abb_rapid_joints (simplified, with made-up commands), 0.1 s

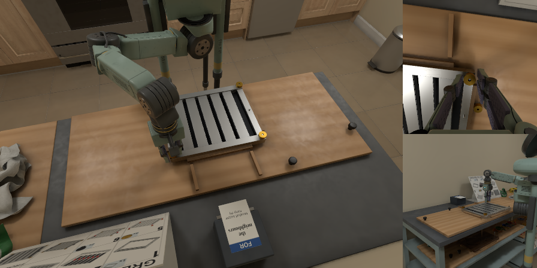R joints 73 106 -75 99 -72 102 22, 678 -179 948, 0 0 -100, 12 -99 0, 31. Torso joints 584. Base. Camera 1026 -164 1556, -54 12 -84, 24 97 -1
MoveAbsJ [73.4,105.7,-75.0,98.6,-71.7,102.0,22.5], v10, fine, tool0;
g_MoveTo 30.7;
Set_torso [584.3];
Set_base [0.0,0.0,0.0];

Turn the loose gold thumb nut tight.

MoveAbsJ [73.2,105.2,-74.7,98.5,-72.1,102.5,-3.4], v20, fine, tool0;
Set_base [0.0,-0.1,0.0];
